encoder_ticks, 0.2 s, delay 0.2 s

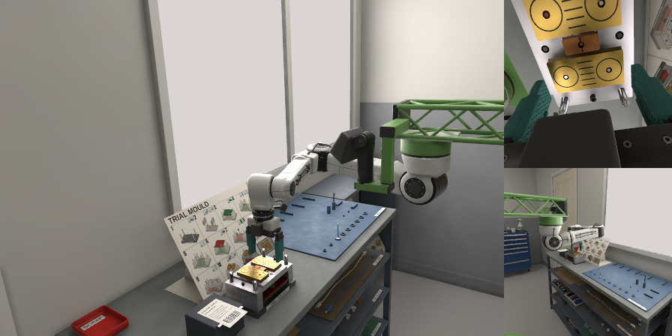R joints 10 96 -90 114 96 -87 14, 718 316 128, 0 0 -100, 100 0 0, 94. Torso joints 382. Base. Camera 59 1229 717, 58 -77 -26, -81 -59 -6
2164,3142,1024,3350,3137,1054,2209,94,382,0,0,2048

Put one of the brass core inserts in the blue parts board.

2162,3117,995,3356,3096,1069,2217,94,382,0,0,2048
